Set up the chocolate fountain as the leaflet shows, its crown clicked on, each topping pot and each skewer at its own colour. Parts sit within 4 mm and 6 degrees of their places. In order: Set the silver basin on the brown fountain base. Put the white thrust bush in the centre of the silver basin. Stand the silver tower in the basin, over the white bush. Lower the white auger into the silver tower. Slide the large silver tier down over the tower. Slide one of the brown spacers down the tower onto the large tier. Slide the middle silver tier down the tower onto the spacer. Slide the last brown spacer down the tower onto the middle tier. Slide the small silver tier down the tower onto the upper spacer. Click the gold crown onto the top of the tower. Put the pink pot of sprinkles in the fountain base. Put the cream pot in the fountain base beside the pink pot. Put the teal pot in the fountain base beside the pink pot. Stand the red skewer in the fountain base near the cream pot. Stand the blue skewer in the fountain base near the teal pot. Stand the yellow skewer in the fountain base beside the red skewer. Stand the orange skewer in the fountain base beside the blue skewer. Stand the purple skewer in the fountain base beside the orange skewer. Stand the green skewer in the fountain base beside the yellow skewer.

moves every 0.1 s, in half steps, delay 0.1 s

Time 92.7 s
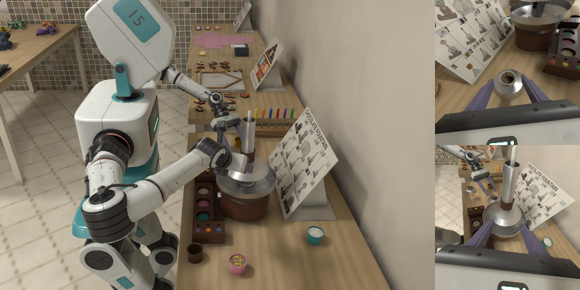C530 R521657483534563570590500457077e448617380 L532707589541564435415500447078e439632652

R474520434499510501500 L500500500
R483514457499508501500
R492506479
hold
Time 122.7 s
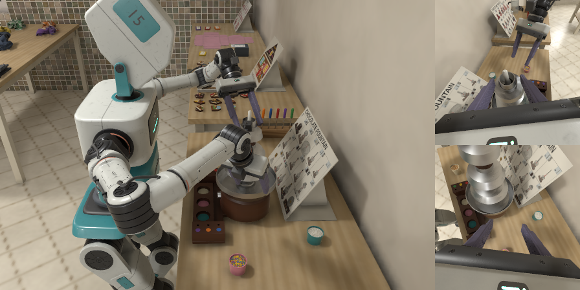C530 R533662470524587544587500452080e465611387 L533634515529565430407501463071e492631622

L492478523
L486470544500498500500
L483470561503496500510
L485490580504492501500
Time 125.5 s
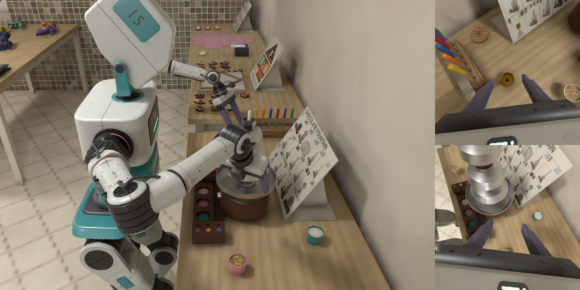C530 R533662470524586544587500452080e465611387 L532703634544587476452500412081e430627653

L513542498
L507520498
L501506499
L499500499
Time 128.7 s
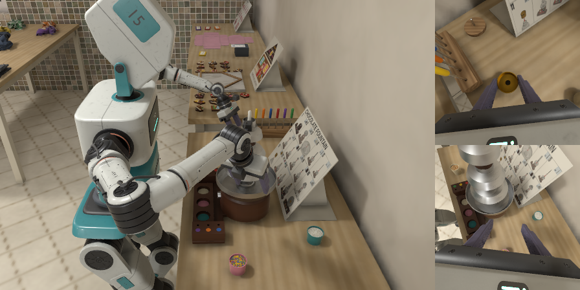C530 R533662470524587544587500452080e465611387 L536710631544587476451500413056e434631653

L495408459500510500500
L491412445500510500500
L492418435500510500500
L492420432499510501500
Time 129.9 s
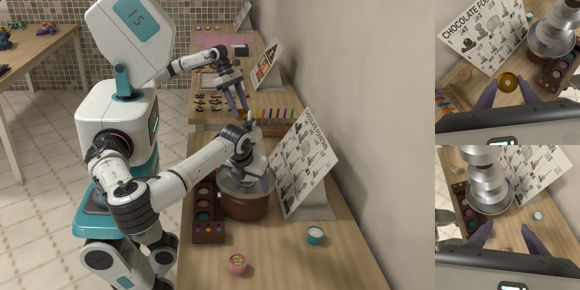C530 R533662470524587544587500451080e465611387 L533656586537587467433501426056e454632649

L504422426500510500500
L505424425500510500500
L505424425500510500500e576464454
L505424425499510499500
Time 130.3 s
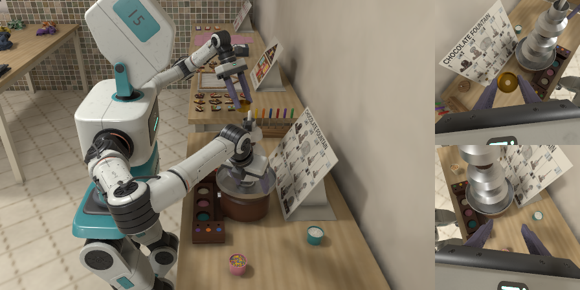C530 R533662470524587544587500451080e465611387 L533638570534587465427500431056e473626639

L505426425499508499500
L505430422500510500500e555444445
L505432419500510500500e544436445
L503434418499508499500e539440441
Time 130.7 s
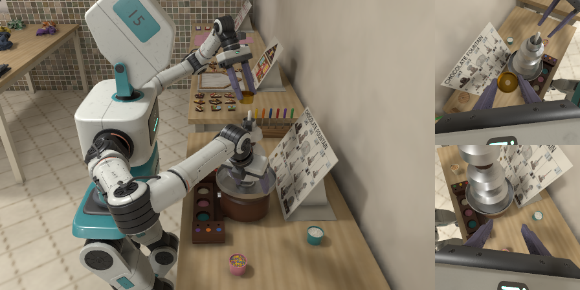C530 R533662470524587544587500451080e465611387 L534622552531587462422500437056e486614626

L503442412499510499500e532442440
L502452408499510499500e525442438
L499466402499508499500e524454434
Re499494501 L497480398499508499500
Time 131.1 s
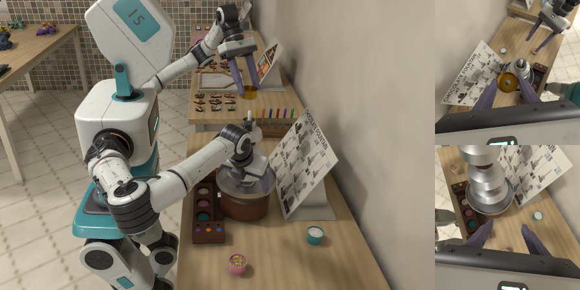C530 R533662470524587544587500452080e465611387 L534611532528587460418500442056e493601611

L499498408499508499500
L499508425499508499500
L500508453
L501504482
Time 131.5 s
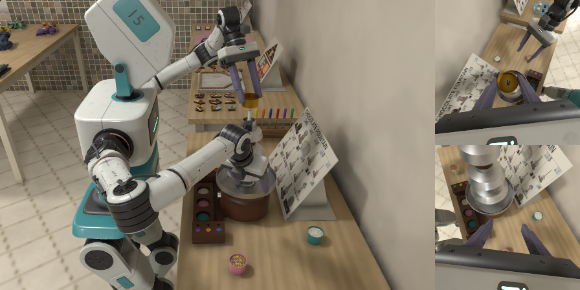C530 R533662470524586544587500452080e465610387 L534612515527587459415501447056e497599600

L501502496
L500500500
hold
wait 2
L499512501
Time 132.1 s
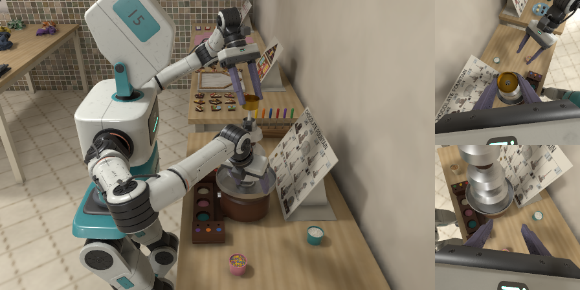C530 R533662470524587544587500452080e465610387 L534612515527587458415500447056e497599600

L499524501
L500530500
L500528500
L499524501
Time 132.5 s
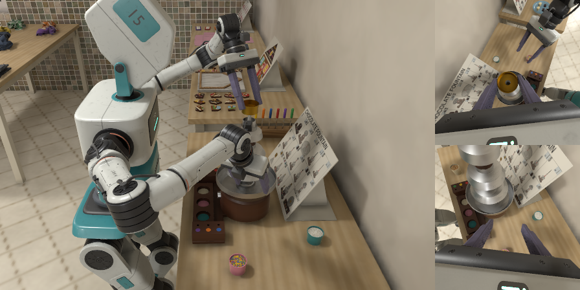C530 R533662470524587544587500452080e465610387 L533618515527587458415501447056e497602602

L499522501
L500524500
L500524500
L500522500
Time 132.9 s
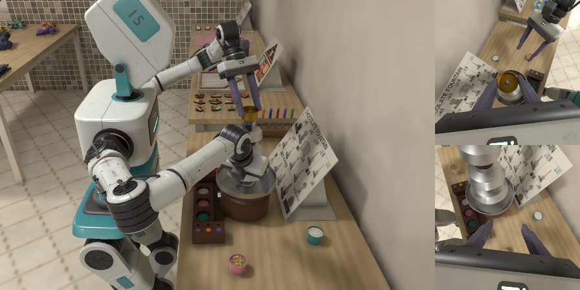C530 R533662470524586544587500452080e465610387 L533623515527587458415501447056e498605604

L500520500
L500516500
L500510500
hold
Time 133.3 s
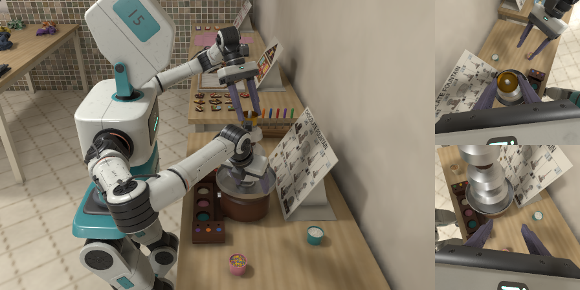C530 R533662470524587544587500452080e465610387 L533626515527587458415501447056e498607605

hold
L500506500
L500510500
L500514500
L500518500
L500518500
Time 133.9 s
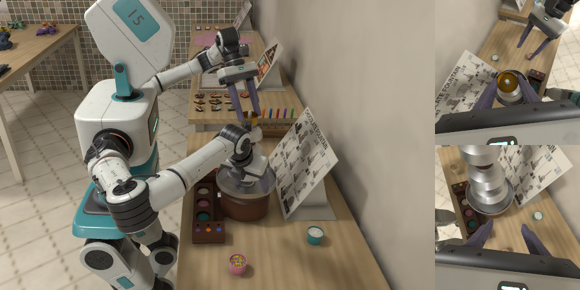C530 R533662470525586544587500452080e465610387 L533627515528586457415501447056e498608606

L500516500
L500506500
L500498500
L500492500
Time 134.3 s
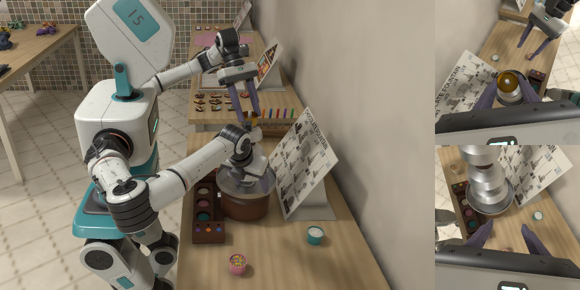C530 R533662470524587544587500452080e465610387 L533627515527587458415501447056e498608605

L500490500
hold
L499490499
hold
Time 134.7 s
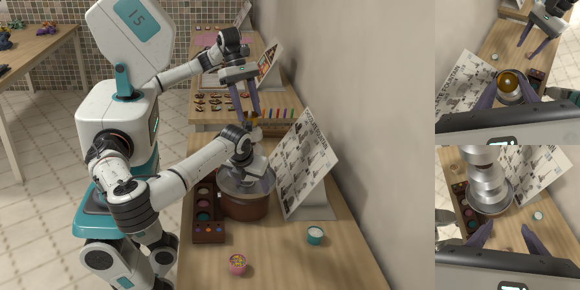C530 R533662470524587544587500452080e465610387 L533627515526587459415500447056e498607604

hold
hold
R497514489497504503500 L499496501
R494530475493508504500 L499500501499500499519
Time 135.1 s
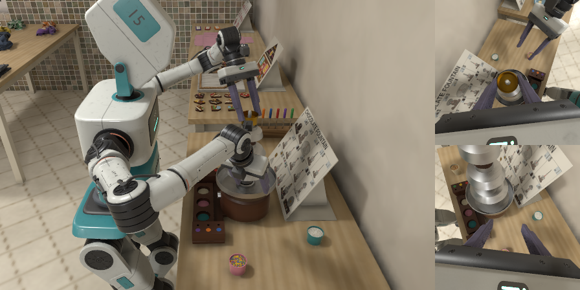C530 R533663469524587543587500450080e465611387 L533627515527587459415501447056e498607604

R487552452487514507500
R483570434482520510500
R477578426479522513500
R472580424481522515500
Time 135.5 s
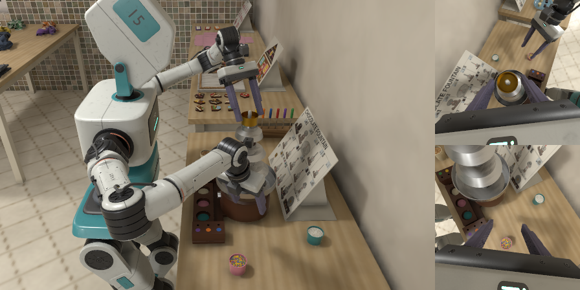C530 R529677456522593529579500439080e461614384 L533626515527586458415501447075e498607605

R468584429482522516500
R468588437483522515500e491518495 L500500500
R477590454486518512500e504510501 L497486503501500501500
R488586475489512509500 L495470509
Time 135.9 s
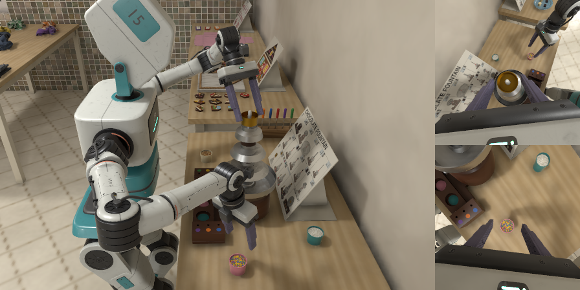C530 R523697443515598514569500427080e459619383 L533625515527587458415501447075e498606605

R497568492495506506500 L494450521497500497500
R500544500 L493438537491502495504
R500522503 L496456562483502489500
L502490582476502485500
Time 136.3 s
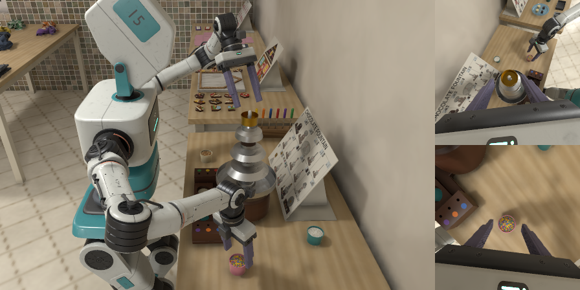C530 R522708442512599512567500426080e462620384 L532614524530582452415501447076e494605612

L507522583471502484500
L505542571471502484500
L503540549480502486500
L502528530488502492500
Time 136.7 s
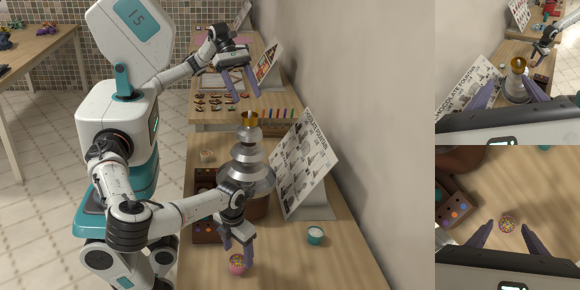C530 R522708442513599512567500426080e462620384 L533621539539567437414501448079e480623634

L502514513494500497500
L500504503497500500500
hold
hold
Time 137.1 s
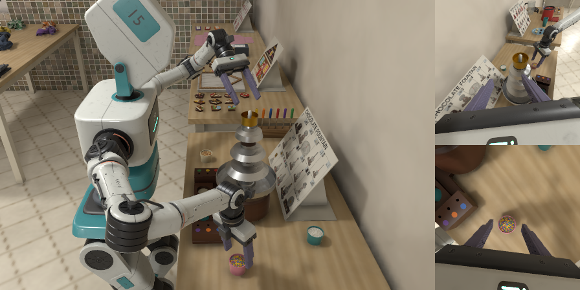C530 R523708442513599512567500426080e462620384 L533623541540564434414500449079e477626637

hold
R500510500
R499520501
R500528503
R501530501e510516504
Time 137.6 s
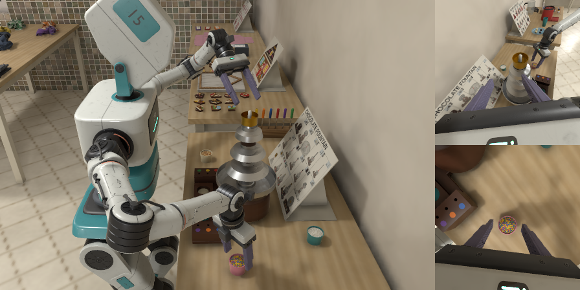C530 R522712442513599512567500426080e463621384 L533623541540564434414500449079e477626636

R501528501e509516503
R503522500e506510503
R501512501
hold
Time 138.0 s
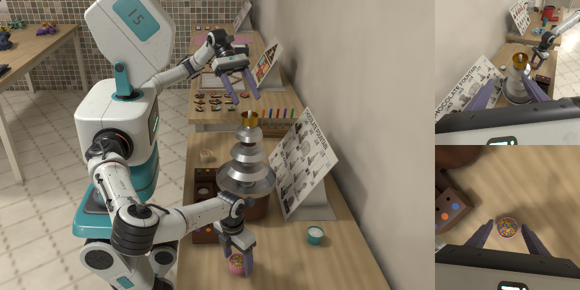C530 R523717443512599512567500426080e465624385 L533623541539564434414500449079e477626636

R500498500
R500500500500500500460
R500500500500500500460
R500500500500500500460
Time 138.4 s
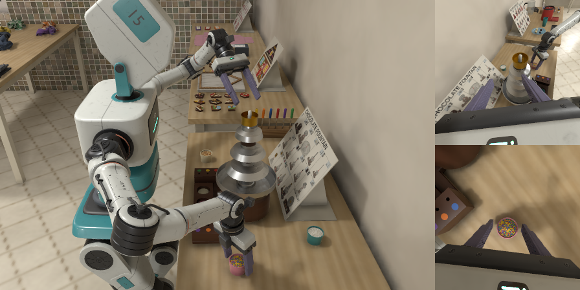C530 R523716443513599512567500426070e465624385 L533623541540564434414500449079e477626636

R500500500500500500460
R500500500500500500460
R500500500500500500490
R500500500500500500490
R500500500500500500490
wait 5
R500486500
R496468504
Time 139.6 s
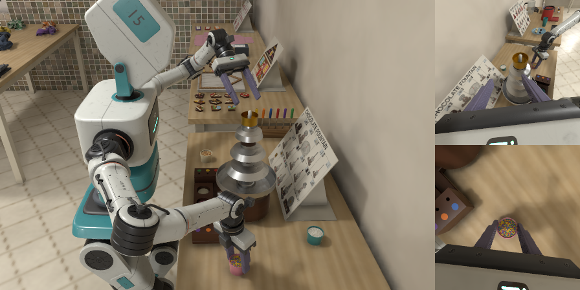C530 R523716443512599512567500426055e464624385 L533623541540564434414500449079e477626636

R481450520
R464438538
R453438552
R448446564
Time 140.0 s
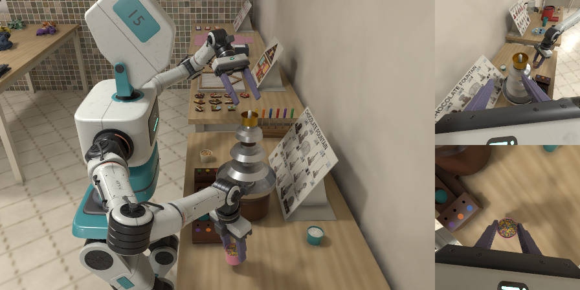C530 R517704448513598512567500425055e463621384 L533623541540564434414500449079e477626636

R450460574e533472520
R453470582e552466535
R459480590e566470546
R464490593e577472564
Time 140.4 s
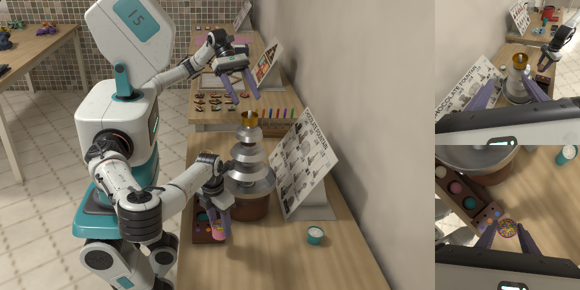C530 R507696466513599511567499425055e474614391 L533623541540564434414500449079e477626636

R469498594e580474576
R470500596e577478584
R469500597e572480593
R469502597
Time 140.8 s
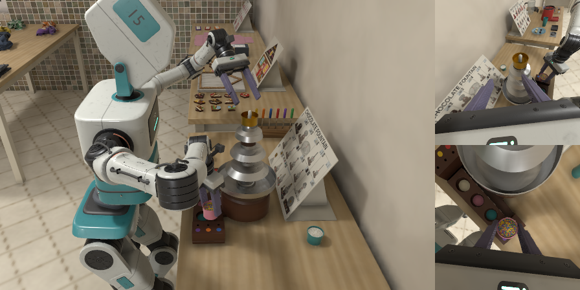C530 R500695487513599511567500425055e492608410 L533623541540564435414500449079e477626636

R472506597
R476510593
R482518580
R492522564
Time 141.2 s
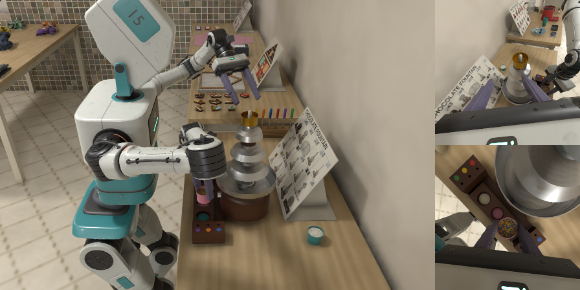C530 R494697508512599511567500425055e503609433 L533623541540564435414500449079e477626636

R498518540
R500510517
hold
hold
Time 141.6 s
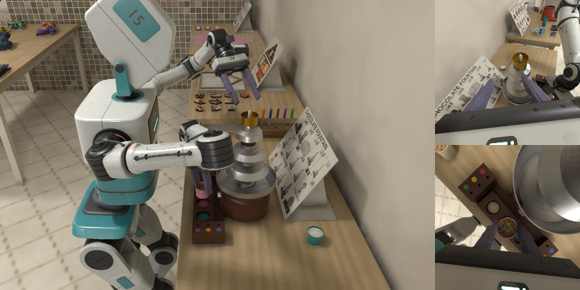C530 R494701516512599512567500425055e505611439 L533623541540564434414500449079e477626636

hold
hold
hold
R500514500e500498508
R503528500e503508508
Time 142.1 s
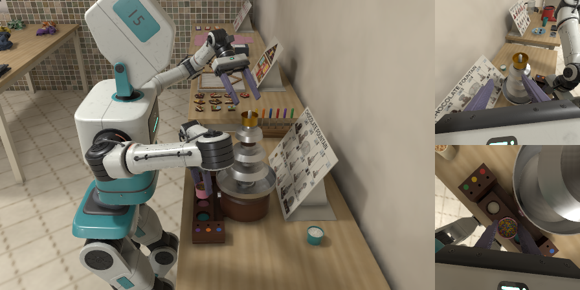C530 R494702515513599511567500425055e505611440 L533623541540564434414500449079e477626636

R501534501
R500534500
R500528500
R500522500
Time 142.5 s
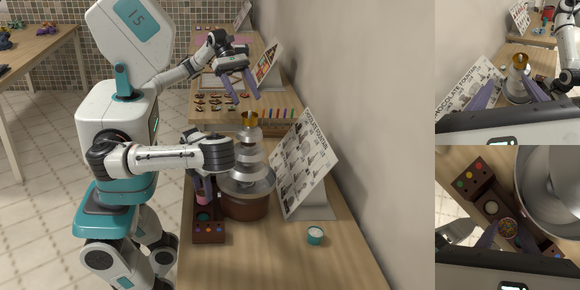C530 R494709516512599512567500425055e507615441 L533623541540564434414500449079e477626636

R500516500
R500510500
R500504500
hold
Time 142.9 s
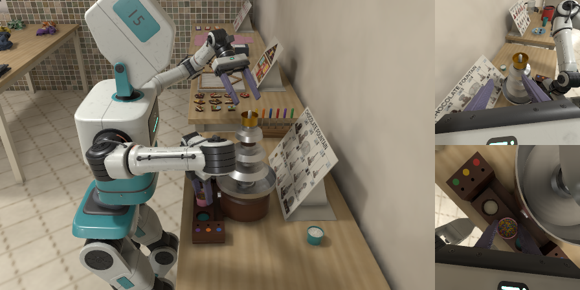C530 R494712516513599512567500425055e507617442 L533623541540564434414500449079e477626636

hold
R500502500500500500519 L497510511500498500500
L492524526499496499500
L486542547497494497500
R500500500 L482554566497494497500
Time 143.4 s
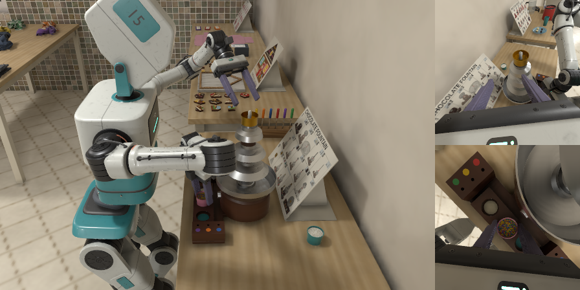C530 R494712516513599512567500426074e507617442 L532626545541563435415501447079e469629642

L478562573496492499500
R500496500 L475562576496490499500
R499484499 L473560579497490497500
R498466496 L470560579497492497500
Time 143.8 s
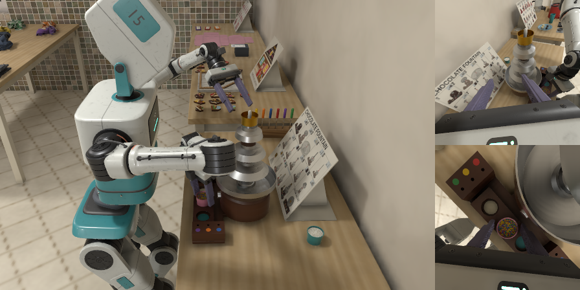C530 R494711515513599512567500425074e507616441 L527640561547561436419501441079e441630652

R500446489501498499500 L464562576497492500500
R502436474504494496506 L458562571497490500500e374446488
R513454443508488491500 L452564562497490497500e388458476
R526476417511484488500 L448568555498490496500e399470470
